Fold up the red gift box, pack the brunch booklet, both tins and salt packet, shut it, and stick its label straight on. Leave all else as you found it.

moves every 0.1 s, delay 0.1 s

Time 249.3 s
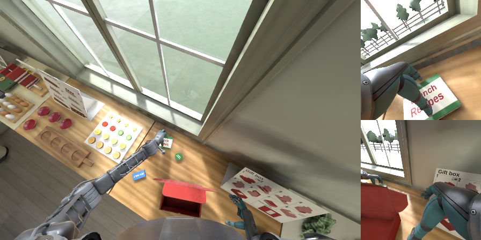C569 R563687196450585518534500594096t515488623i524606624m506606625r490541566e639588190 L467732296509600500477502403076t515496627i520413627m504398625r488404622e403640216 E500569

L479474469t500494500i500503499m500504500r500501500
L478480468t500512497i501498499m500504500r500504500
L488490482i501498499m500504500
Lt499511497i500503499m500504499r500504500
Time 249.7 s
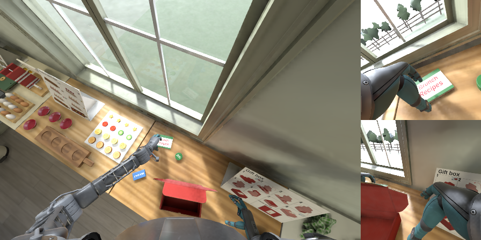C569 R563687196450584518534500594096t515488623i524606624m506606625r490541566e639588190 L459723284509600500478502402071t515495626i521415626m504403626r488406622e390634206 E500569

Lt500501499i500504500m500504500r500504500
L500501500t500497500i500505500m500505500r500504500
L500500500t500498500i500500501m500501500r500498500
L500498500t500511499i500477499m500487500r500486500
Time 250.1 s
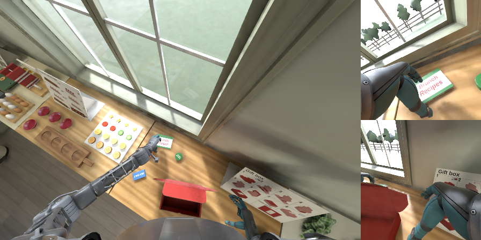C569 R563687196450585518534500594096t515488623i524606624m506606625r490541566e639588190 L459723284509600500478502402071t515500625i521419626m504409625r488411622e389634205 E500569

L500497500t500521494i500467494m500477496r500482497
Lt500517494i500474492m500482495r500483496
Lt500510494m500489495r500487495
L500500500t500503498
